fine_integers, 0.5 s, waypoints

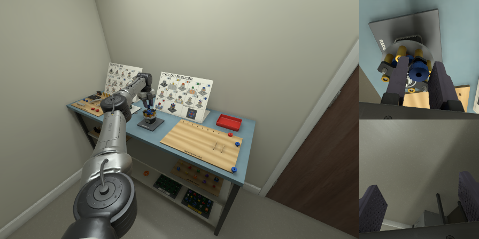R 377 -427 292, 0 0 -100, 0 -100 0, 94. L 46 917 132, 0 0 -100, 84 55 0, 29. Base. Head 84 35. Camera 169 88 580, 9 82 -57, 99 -10 0
37730,-42682,29190,-31416,4,-1,9400,4631,91722,13219,-14934,-27638,39,2878,0,0,0,14658,6101

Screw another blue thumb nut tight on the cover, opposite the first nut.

37730,-42682,29192,-31415,3,-1,9400,4719,91717,13215,-836,-31412,50,2078,-8,0,-2,14655,6101
